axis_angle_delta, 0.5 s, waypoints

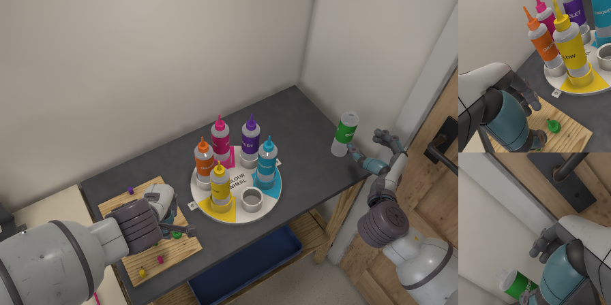R 680 -244 937, 96 21 -20, 21 -98 -1, 63, tips 21 16 153, 34 99 155, 9 99 155. L 567 297 901, -1 -2 -100, -99 12 1, 35, tips 22 -30 153, 33 -85 154, 9 -86 155. Base. Camera 129 215 1757, 58 -10 -81, -18 -98 -1

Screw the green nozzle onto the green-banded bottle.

right position: 4.3 1.1 -0.7; gripper: 6.2; index: 0.0 0.0 0.0
left position: 0.7 -1.0 -4.7; rotation: 0.61 0.03 -0.79 0.3; gripper: 3.5; thumb: 0.0 0.0 0.0; index: 0.0 0.1 0.0; middle: 0.0 0.0 0.0
